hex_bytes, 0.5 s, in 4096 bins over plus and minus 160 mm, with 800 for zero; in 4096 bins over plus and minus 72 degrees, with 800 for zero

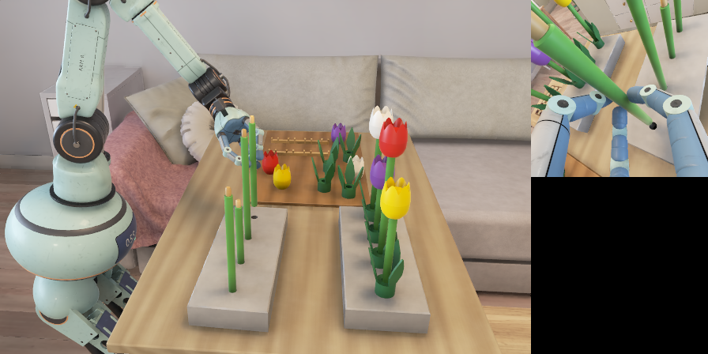R -32 471 1030, 46 46 -76, -63 78 9, 16, tips 0 -15 146, 16 9 147, -13 7 146. Base. Camera 665, -1 45 89, 100 1 0

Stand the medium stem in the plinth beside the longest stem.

7759138A57FF7F6811FDC800800800800800800800800800800800800
